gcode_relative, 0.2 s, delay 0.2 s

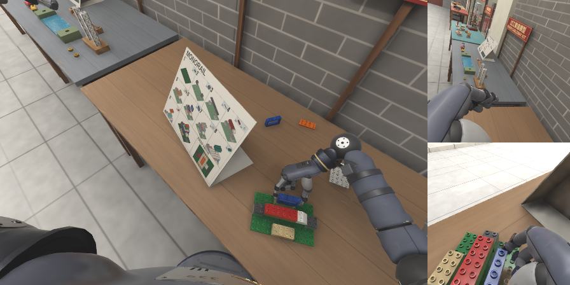R 381 -164 60, -56 0 -83, 2 100 -2, 38, tips 16 11 124, 15 83 125, 6 45 62, -11 43 56, -22 42 51. L 421 369 560, 73 -39 -56, -52 -85 -8, 96, tips 15 12 123, 21 -106 124, 4 -106 125, -13 -107 122, -28 -104 102. Base. Head 13 55. Camera 121 16 680, 55 12 -82, 22 -98 0

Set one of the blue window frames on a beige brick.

T1 G91 G1 X0.0 Y0.2 Z-1.7 A0.0 B0.0 C0.0 S23.3
T1 M100 (thumb) 1.1 15.6 -6.1
T1 M100 (index) 2.2 -15.0 -6.0
